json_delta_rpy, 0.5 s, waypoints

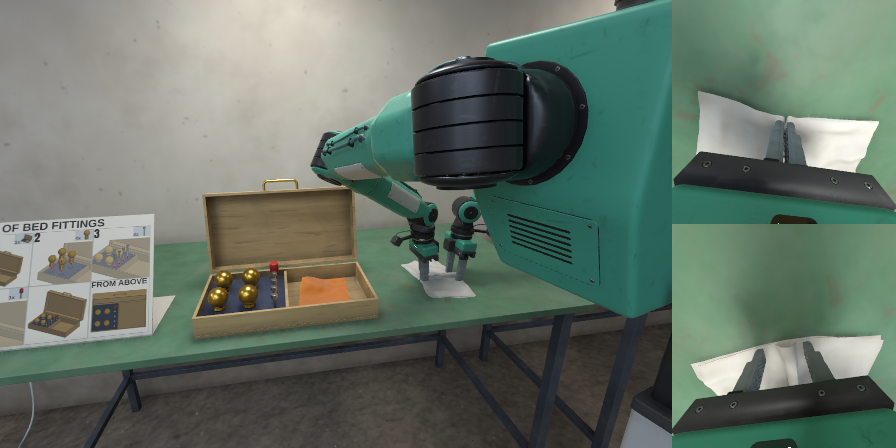R 539 -202 15, 3 9 -100, -98 22 -1, 52. L 559 -101 15, -2 -10 -99, 97 -22 0, 3. Base. Camera -212 520 494, 88 -37 -30, -39 -92 -2

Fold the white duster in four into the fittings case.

{"right": {"position": {"x": 0.2, "y": 0.0, "z": -4.1}, "rotation": {"roll": -0.3, "pitch": -0.2, "yaw": 0.0}, "grip": 0.38}, "left": {"position": {"x": 0.0, "y": 0.6, "z": -2.1}, "rotation": {"roll": 0.1, "pitch": 0.0, "yaw": 0.0}, "grip": 0.00}, "base": {"forward": 0.1, "left": 0.0, "turn_left": 0.0}}
